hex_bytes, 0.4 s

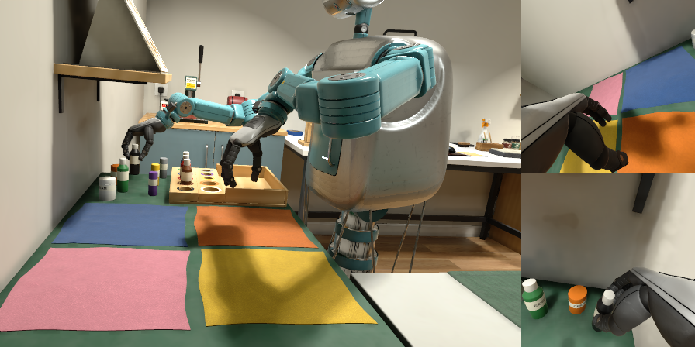R -366 256 1200, -6 87 -49, -99 0 12, 24, tips 16 27 124, 21 65 125, 4 65 125. L -20 202 820, 0 100 0, 67 0 74, 60, tips 15 -10 124, 21 -85 125, 4 -84 125. Base. Camera 1131, 2 22 97, 100 -9 0

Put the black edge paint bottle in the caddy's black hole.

8B74A9619800800800E9680780E7FF7F87F07F9800800800800800800800800800607800800800800800800800800800800800800
